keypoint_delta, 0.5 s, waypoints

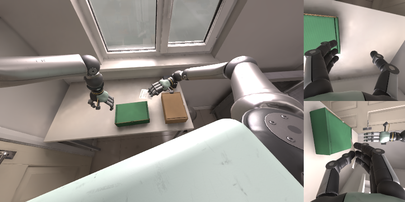R -2 575 441, -84 27 -47, -26 -96 -10, 0, tips 0 -6 144, 23 7 146, 0 8 146, -23 8 146. L -314 559 330, -21 98 -3, -97 -21 -14, 84, tips 0 52 145, 23 -50 147, 0 -50 147, -23 -50 146. Base. Head -21 56. Camera 759, 0 84 55, 100 0 0

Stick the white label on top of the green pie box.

R364504477567486420572486417t500506497i500498499m500496498r500497499 L500500500495499499504501500t500500500i500500500m500500500r500500500 B500500500
